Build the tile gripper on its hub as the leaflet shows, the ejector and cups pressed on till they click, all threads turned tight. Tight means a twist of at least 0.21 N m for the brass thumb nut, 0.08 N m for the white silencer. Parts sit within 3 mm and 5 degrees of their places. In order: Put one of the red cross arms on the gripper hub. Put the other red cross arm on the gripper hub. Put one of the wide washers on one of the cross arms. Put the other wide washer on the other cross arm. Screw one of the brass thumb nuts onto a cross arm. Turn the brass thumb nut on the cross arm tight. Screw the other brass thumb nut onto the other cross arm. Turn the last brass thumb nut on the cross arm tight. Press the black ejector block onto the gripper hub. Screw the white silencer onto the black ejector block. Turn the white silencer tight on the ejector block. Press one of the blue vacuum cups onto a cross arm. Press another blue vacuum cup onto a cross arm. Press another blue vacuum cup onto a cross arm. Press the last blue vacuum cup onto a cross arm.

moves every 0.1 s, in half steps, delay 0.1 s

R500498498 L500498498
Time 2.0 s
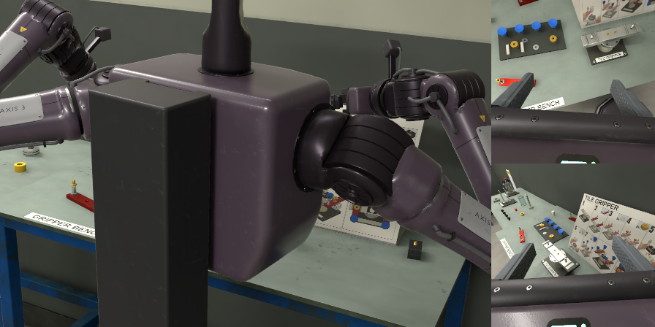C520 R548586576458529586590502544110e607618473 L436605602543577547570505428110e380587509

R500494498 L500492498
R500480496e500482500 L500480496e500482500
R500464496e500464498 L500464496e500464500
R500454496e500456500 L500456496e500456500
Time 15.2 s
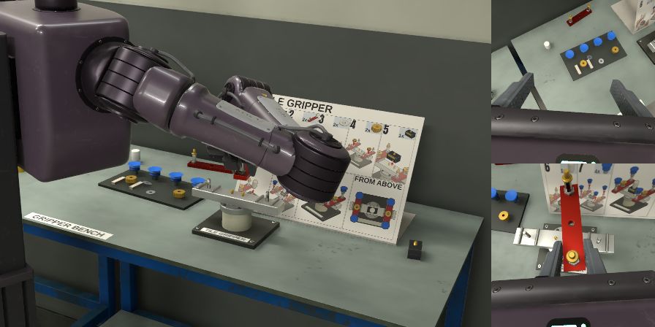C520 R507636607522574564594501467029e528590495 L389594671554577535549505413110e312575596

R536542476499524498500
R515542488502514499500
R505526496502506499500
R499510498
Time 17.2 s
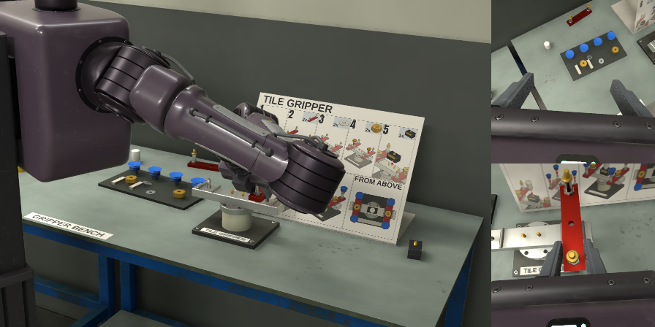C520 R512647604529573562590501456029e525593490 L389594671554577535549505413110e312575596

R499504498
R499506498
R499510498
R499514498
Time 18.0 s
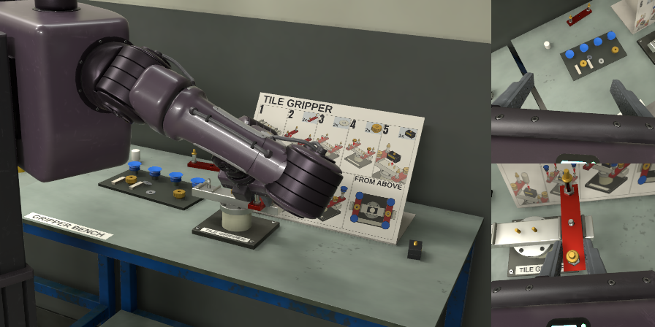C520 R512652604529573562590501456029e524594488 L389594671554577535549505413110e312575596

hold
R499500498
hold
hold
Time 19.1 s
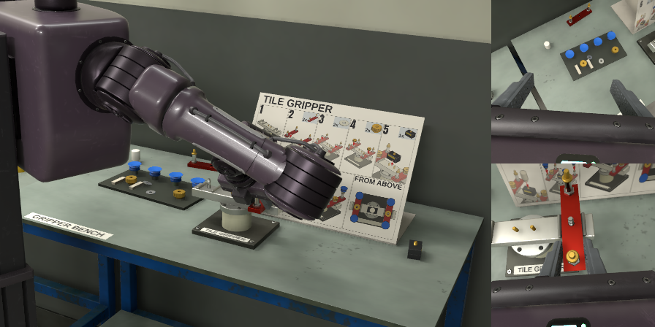C520 R512653604529573562590501456029e524594488 L390594672554577534549504413110e312575597

R499492498 L558540530497524492460
R499478498500502500500 L571550538497528491500
R501450496498510501500 L575554537497530491460e510494586
R503428490494518502500e527484558 L572554536497528491460e513494591
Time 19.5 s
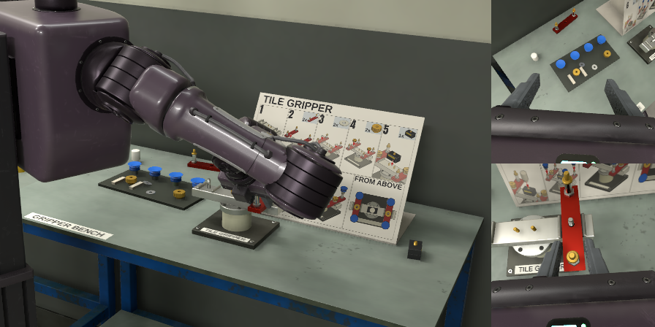C520 R512650603530574561589501455045e525594491 L404604679564574520531499405079e313573613

R510420480493524505500e536460576 L570552536495524493473e523488594
R519420465491530505500e539434579 L569552537497522497500e527484594
R530432449491532505500e533400550 L566550536497522499500e538484595
R537448436491530505500e520380508 L563546533496520501500
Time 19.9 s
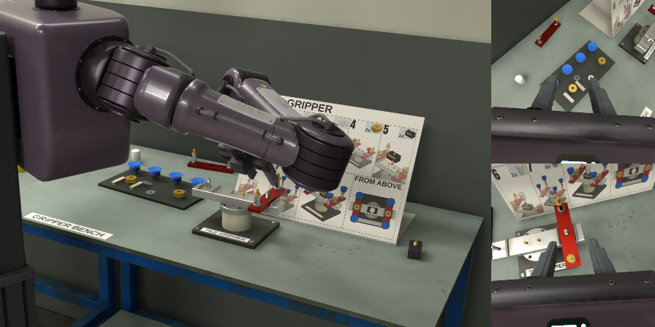C520 R514633599538577551580501440044e532579503 L419616688569572505512494401044e319570633

R541464424489530506500e506390475 L562544531499518503500
R546480409490530508500e491430446 L565550534499518504500e564486590
R550496401492530507500e478468421 L569556539501520508500e579502595
R553506398494528508500e471496408 L572558542501520510500
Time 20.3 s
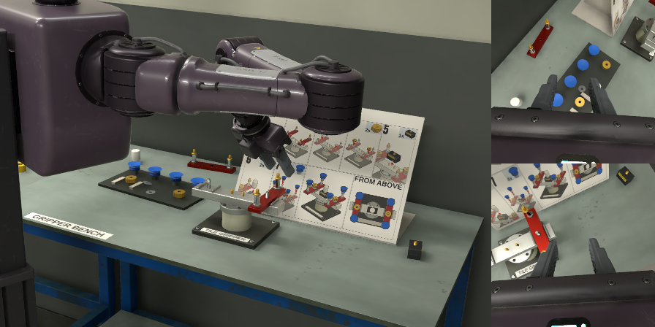C520 R524627582544582537564500423044e531564491 L433628696567574493498492400044e333568653

R554504402494528508500 L575556543504520511500
R551506401494526508500 L573558544507522514500
R550506401494526506500 L571560543510522516500
R549508400496526508500 L569558545512522515500
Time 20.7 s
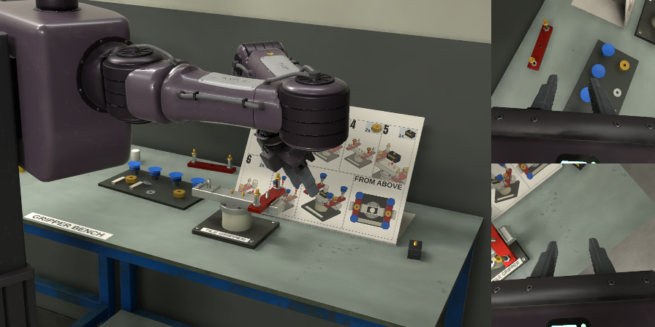C520 R536628560545586524547500412044e520565471 L450641706557580484482494402044e357567670

R549508400496526508500 L567560546514520514500
R550508401496526508500 L567560546513516512500
R545510412496524508500 L561556546509510507500
R530520436498522507500 L548544538503504503500
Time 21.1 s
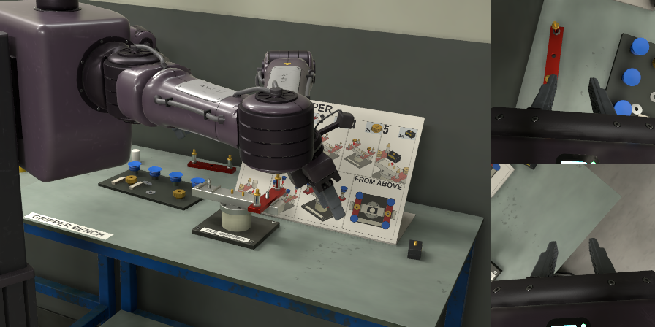C520 R547630539543589513529500404044e507566457 L465655717547587484468499405044e385570675

R514526463499516504500 L528530526
R505516483498508501500 L511512513502500499500
hold
L496498499
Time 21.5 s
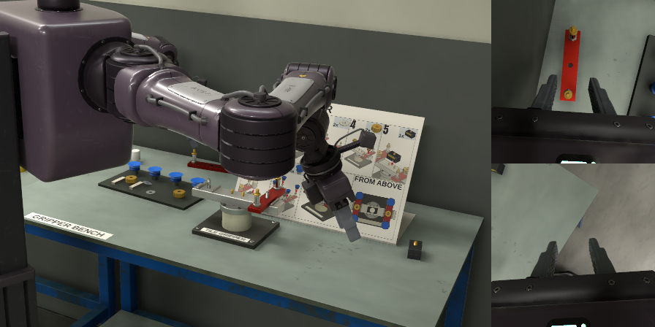C520 R550635532541591508520500402044e505566455 L470660721546587484467500406044e393572675

L497498499
hold
hold
hold
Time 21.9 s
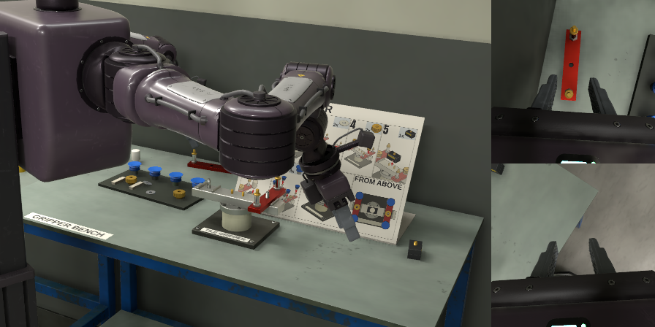C520 R550635532542591508520500402044e505566455 L470660722546587484467500406044e394572675

L497498497
L496496495
hold
hold
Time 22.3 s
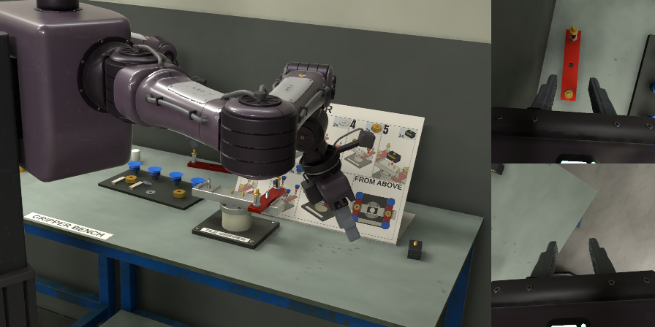C520 R550635532542591508520500402044e505566455 L470660721546587484467500406044e393572675

L498518501
L498536501501500502500
L497548499
L499550498
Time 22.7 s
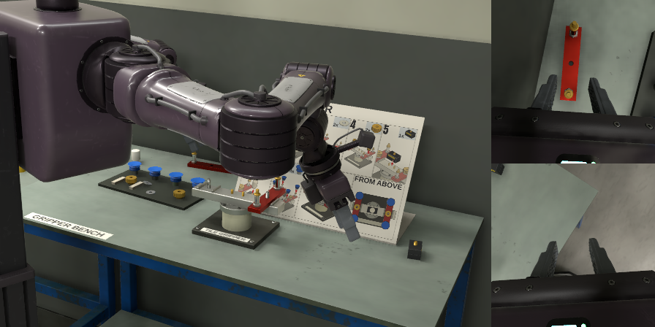C520 R550635532542591508520500402044e505566455 L470665722545588484467500406044e396576674

L497546499
L497536499
L497522497
L499510496
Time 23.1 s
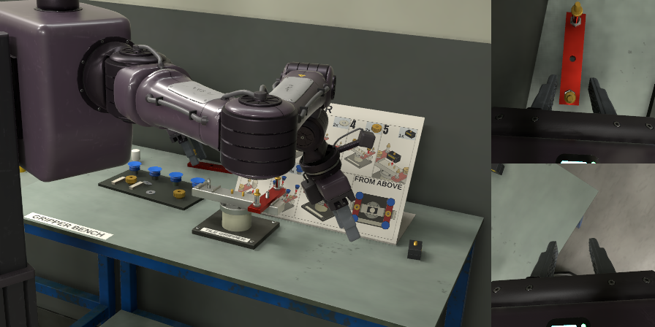C520 R550635532542591508520500402044e505566455 L470675722545588484467500406044e400581673

L499504498
hold
hold
L497498497500500500460
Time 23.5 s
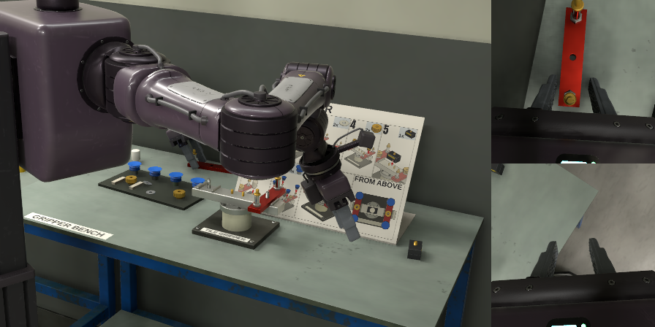C520 R550635532542591508520500402044e505566455 L470676722545588484467500406044e400581673

L497498497500500500460
L497496499500500500460
hold
L499498496500500500469
hold
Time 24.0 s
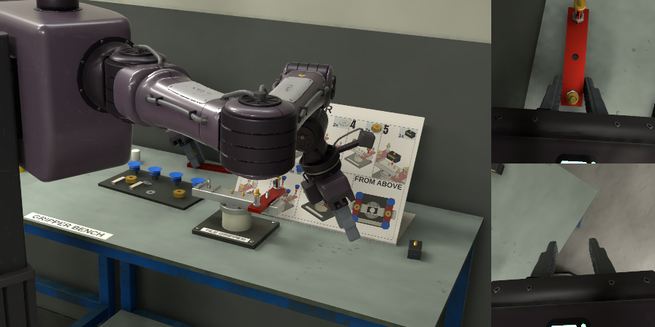C520 R550635532542591508520500402044e505566455 L470676722545588484467500406029e400581673

hold
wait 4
L497490497
L498482494500498500500
L500468481499488498500
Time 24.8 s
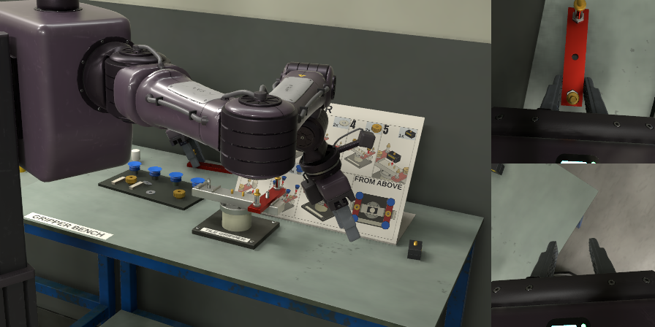C520 R550635533542591508520500402044e505566455 L470675721545588484467500405029e399580673

L498460460499476498500
L495458434499470498500e400494506
L495466415499468498500e405502496
L498472405499466498500
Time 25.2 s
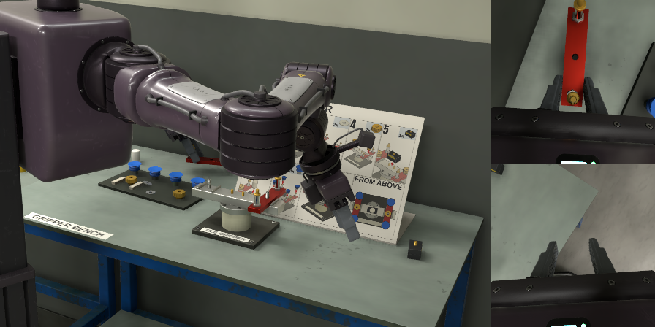C520 R550634532542590508520500402044e505566455 L469667709547588495489500401029e377578674

L500474400499466498500
L500476398499466498500
L500474400499466498500
L498476401498466501500
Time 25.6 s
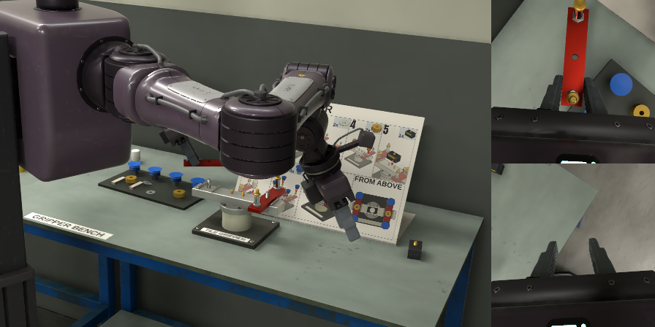C520 R550635532542591508520500402044e506566456 L470662687548587508516501401029e366577672

L496476400498466501500
L496476400500466500500
L496476401500464500500
L496478401498464501500
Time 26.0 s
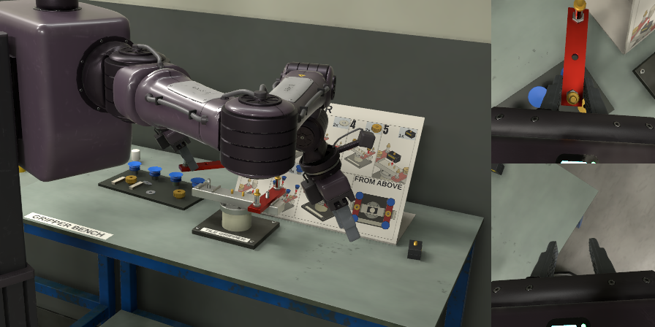C520 R550635532542591508520500402044e506566456 L469657666544588520542500409029e368578672

L496478401498464501500e584506515
L498476405500466500500e612504511
L502474410500468500500e638498499
L508476421500470500500e656458491
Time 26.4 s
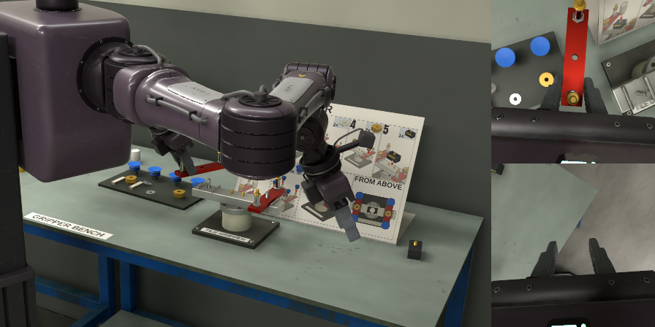C520 R550635532542591508520500402044e506566456 L469652645537588530564499423029e390579674

L512476434500474500500e658404477
Re503504501 L512476445501476502500e648384457
L516470443501474504500e642384428
L527464433501468502500e638390399
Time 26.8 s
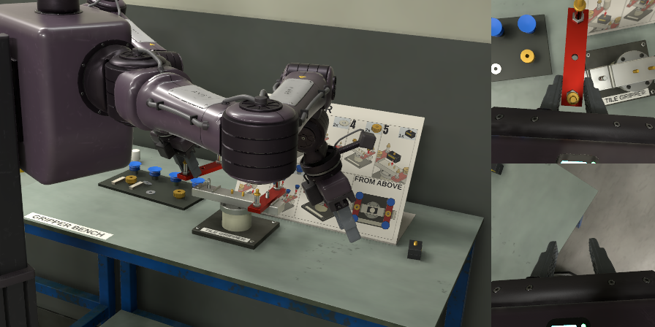C520 R551634532542590508520500402044e506567456 L473646631531588536577499437029e423557665

L526474436503466501500e613420396
L520492448502470499500e578456415
L512508468499478498500e547484443
L503516490e523498470
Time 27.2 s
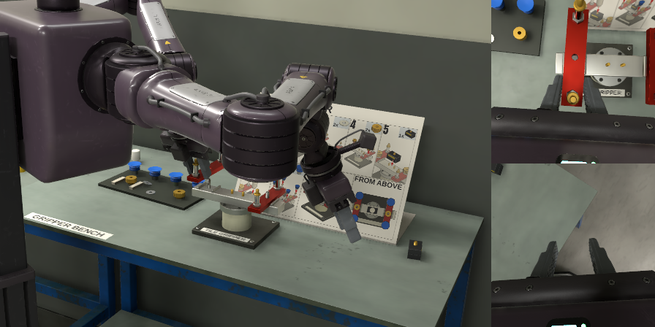C520 R551635532542591508519500402044e506566456 L478645619522588543589500455029e441545647

L496514501500498500500e510498486
hold
hold
hold
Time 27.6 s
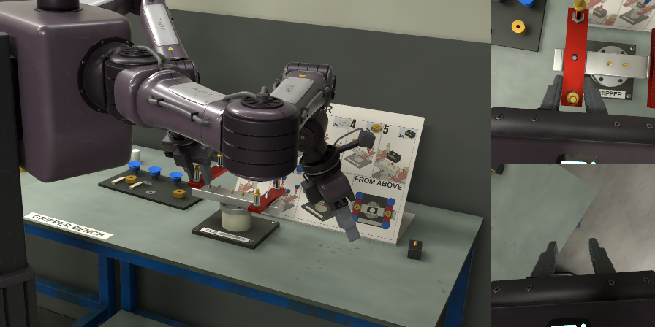C520 R550635532542591508520500402044e506567456 L478647619521588543590500456029e442545646

hold
L499500503e502496495
L499502504502500499500e505488490
L499504503e505484485
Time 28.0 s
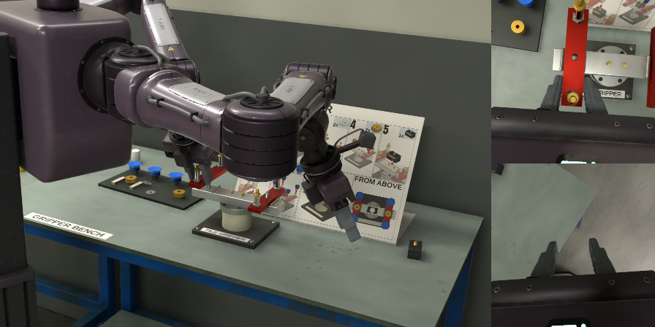C520 R550635532542591508520500402044e506566456 L479647620521588543590500456029e443544645

L496504501e504488488
L496504499e504490488
L497508497e505490490
L497510499e506494487
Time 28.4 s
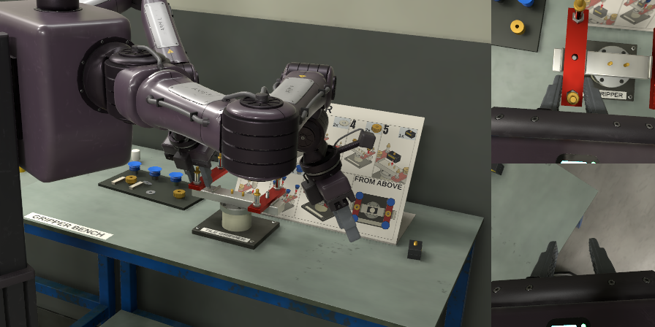C520 R550635532542591508520500402044e506567456 L478649620521587544590501456029e444541642

L498512501e508496487
L498514501e507502491
L498514501e507508495
L497512499e506508498
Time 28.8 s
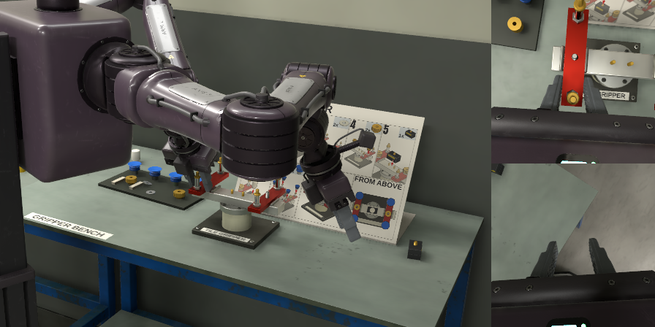C520 R550635532542591508520500402044e506567456 L478652620521587544590501456029e445542640

L497506499
L497502499
L497502499
hold
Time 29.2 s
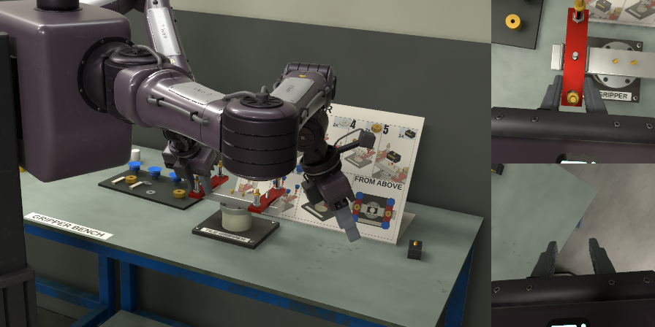C520 R550635532542591508520500402044e506566456 L478653620521587544590501456029e446542639

hold
L498500501499500498515
hold
hold
hold
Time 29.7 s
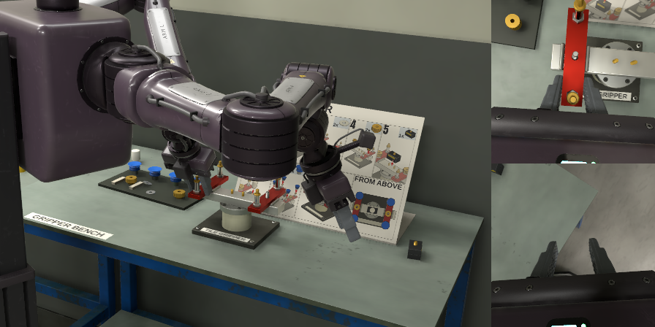C520 R550635532542591508520500402044e506566456 L478653620521587544590500456029e446543639

hold
hold
L497496499
L497488499e497486497
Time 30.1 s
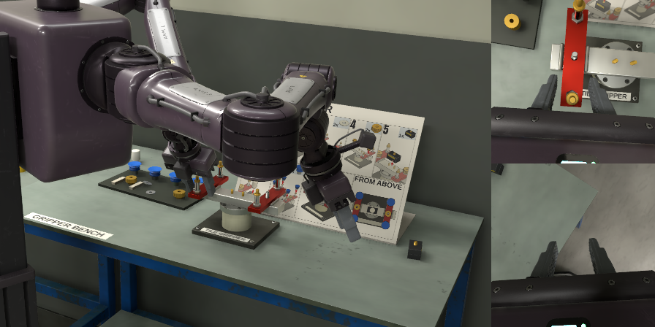C520 R550635532542591508520500402044e506566456 L478654620522587544590500456044e446543640

L496476501498500501491e489472498
L489456510491500505500e462456524
L478446523484502508500e434456553
L460472548482502509500
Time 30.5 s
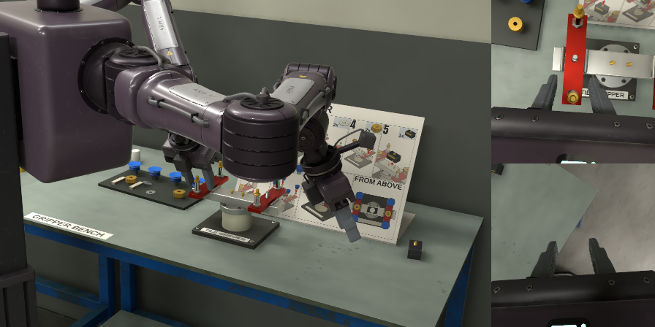C520 R551635532542591508520500402044e506566456 L477646621519590540590500456044e438534645

L444508569480500509500
L439528577480500509500
L440532575482502509500e391546586
L441532572484502508500e382570581
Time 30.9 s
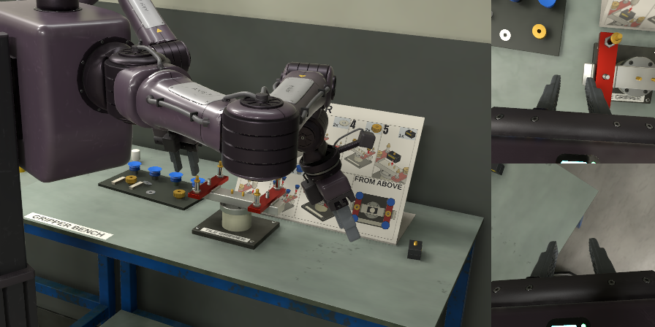C520 R550635533542591508520500402044e506566456 L466648636513596526589500455035e415538664

L440534575484500508500e373582567
L439534577483500511500e376578546
L437534578483500511500e390560525
R497498499 L439532577484500508500e408548510
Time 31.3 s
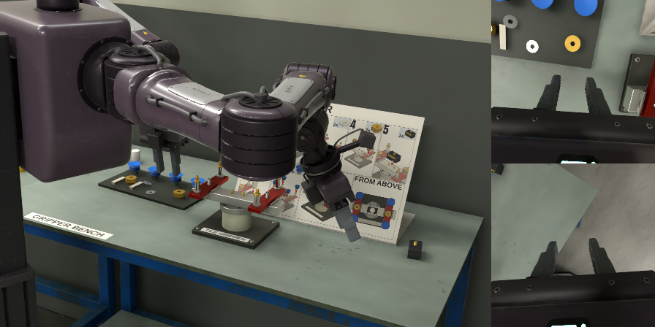C520 R550635532542591508520500402044e505567455 L453656652506599513589500455035e388554675

L445532571484502508500e429536502
L459534551487502507500e466524500
L476536528491500505500e492524501
L490522512e503514501
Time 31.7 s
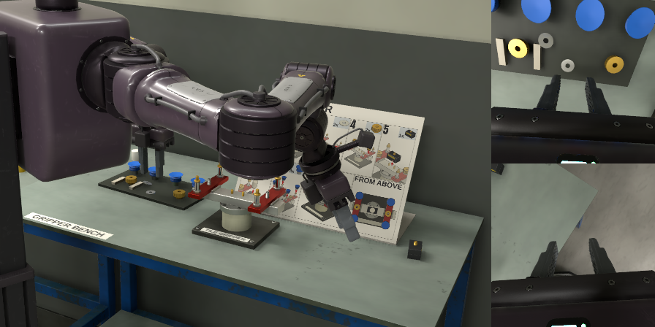C520 R550634532542590508520500402044e505566455 L443664666501600502589500454035e378561675

L496506501498500501500e504504501
Le500504500
hold
hold
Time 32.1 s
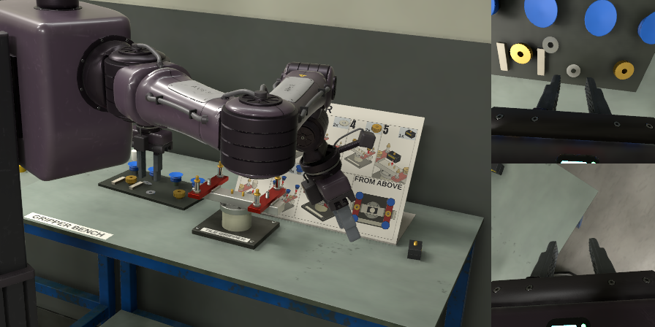C520 R550635532542591508520500402044e505567455 L442666666500600500589500454035e377562675

hold
hold
L498500501
hold
hold
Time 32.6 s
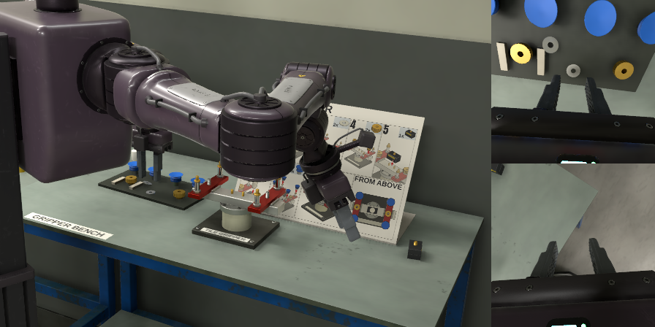C520 R550635532542591508520500402044e505567455 L442666667500600500589500454035e377562675

L500520500
L501538502
L501542502
L498538501e510526503
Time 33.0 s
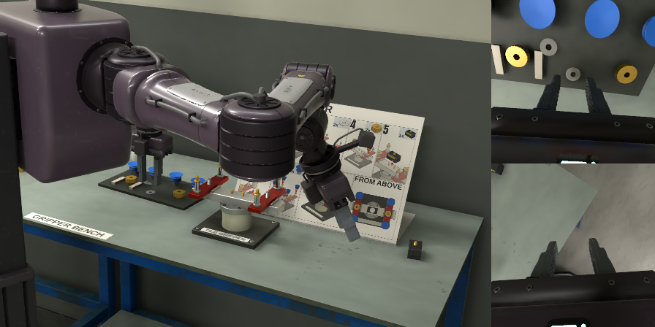C520 R550635532542591508520500402044e505567455 L442671667500600500589500454035e380564675

L497526499e502524499
L497510499e506510500
L497502499e504504499
Le504500501
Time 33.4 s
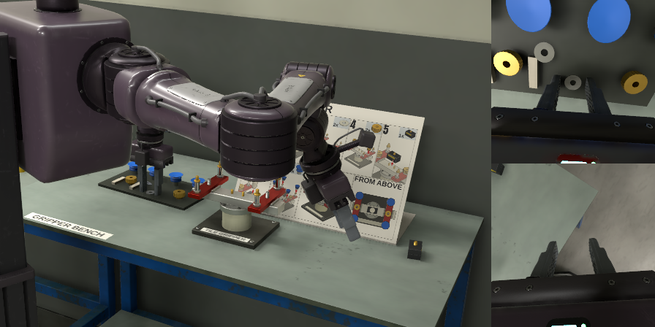C520 R550634532542590508520500402044e505567455 L442676667500600500589500454035e380567675

hold
L497502499500500500495
hold
hold
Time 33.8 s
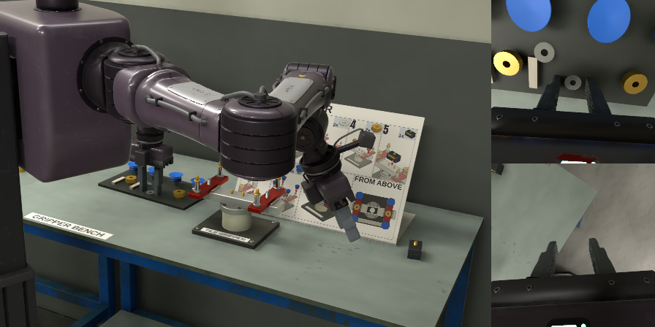C520 R550635532542591508520500402044e506567456 L442676667500600500589500454035e380567675

L497502499500500500495
hold
L497502499500500500495
hold
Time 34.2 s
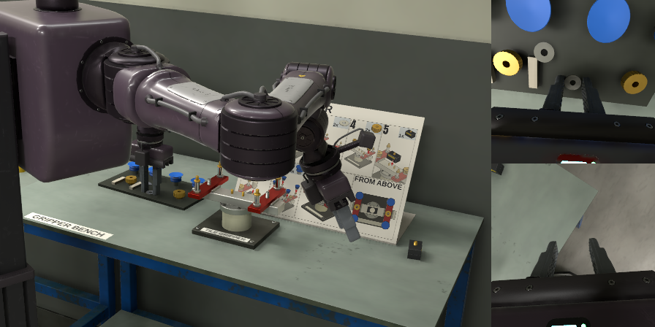C520 R550635532542591508520500402044e506567456 L442676667500600500589500454022e380567675

L498502501500500500495
hold
hold
hold
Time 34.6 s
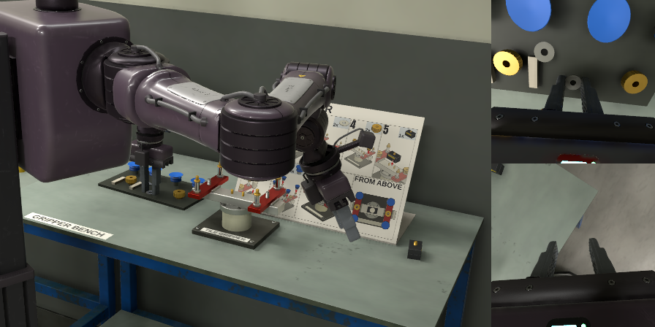C520 R550635532542591508520500402044e506567456 L442676667500600500589500454021e380567675

hold
L498494501
L501480497
L515460484
L531444468
L548444449500498500500
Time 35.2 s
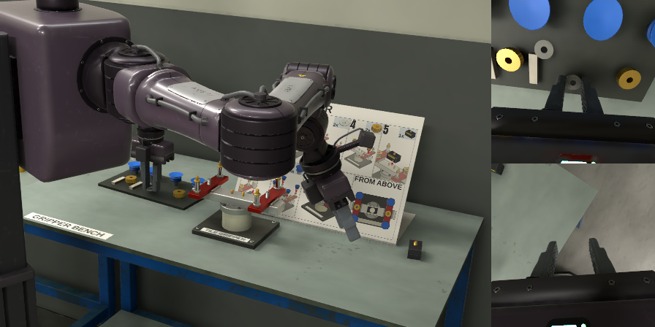C520 R550634532542591508520500402044e505567455 L445670665500600500589500454021e382564675

L562448435
L569452431
L569452431
L568452429500498500500e588466483
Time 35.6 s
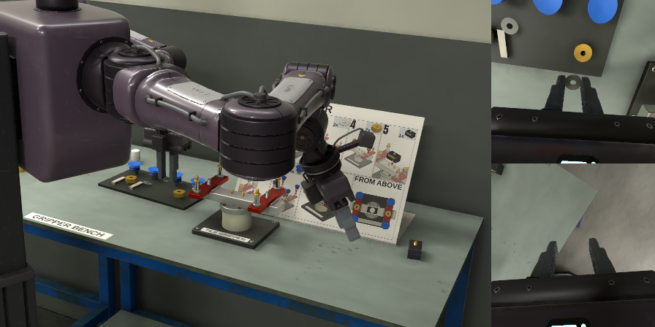C520 R550635532542591508519500402044e506567456 L459659651500600500589500455021e397561675

L566452430e590448474
L565452432e589444464
L566454434500498500500e583458460
L556472444e570482464
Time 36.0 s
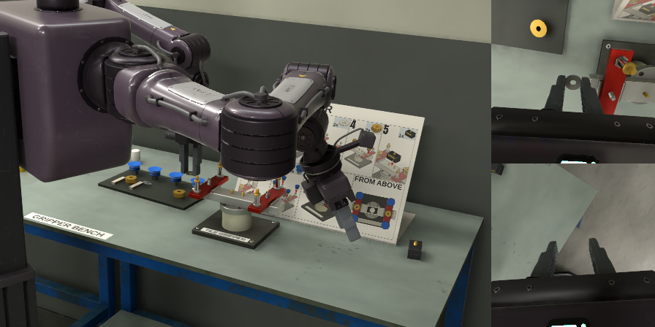C520 R550635532542591508520500402044e505567455 L474648636500600501590500456021e416550667

L543492455e554498472
L523508475
L504516492
L496512501
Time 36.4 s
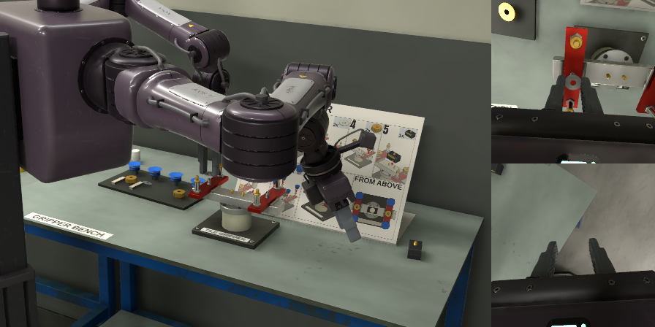C520 R550635532542591508519500402044e506567456 L482647627499600500590501457021e424551664

hold
hold
hold
L498500501
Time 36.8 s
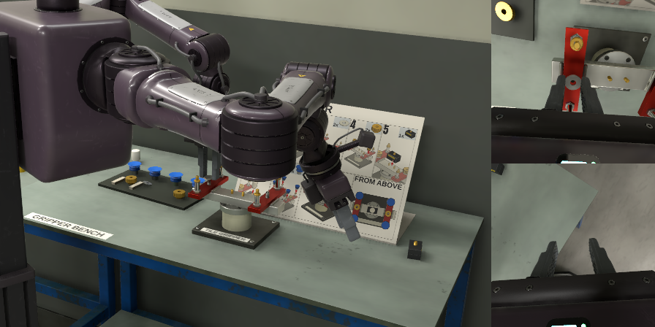C520 R550635532542591508520500402044e505567455 L482648628500600500590500457021e424551664

L496502501
L496504501
L496506501499498498500
L496506499
